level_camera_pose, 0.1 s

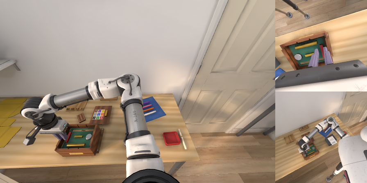R -383 530 254, 0 100 -3, -100 0 1, 17. Base. Camera 654, 0 65 76, 100 0 0
R404632313500600497400500501017 B500500500

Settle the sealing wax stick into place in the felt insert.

R404632314501600497400500497017
